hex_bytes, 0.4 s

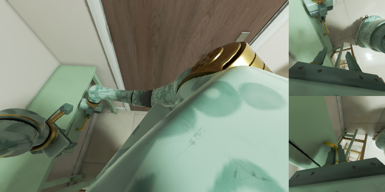R -356 606 238, -52 79 -32, 84 54 -5, 10. L -287 406 72, -17 98 12, 76 21 -62, 60. Base. Camera 1347, 0 84 54, 100 0 0

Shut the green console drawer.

800800800800800800FFF7EA7FA801800800800752800800800
